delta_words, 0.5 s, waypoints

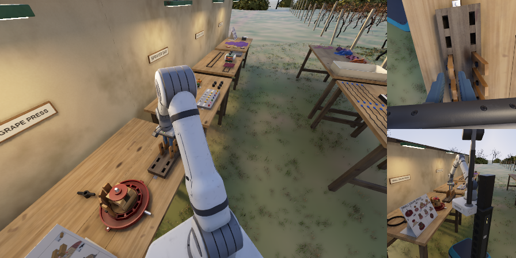R -152 656 607, -1 100 0, -91 -1 42, 24. Base. Camera 844, 0 67 75, 100 0 0

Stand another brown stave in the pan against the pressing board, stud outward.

R right 6 down 29 away 9 ccw 2 B500500500
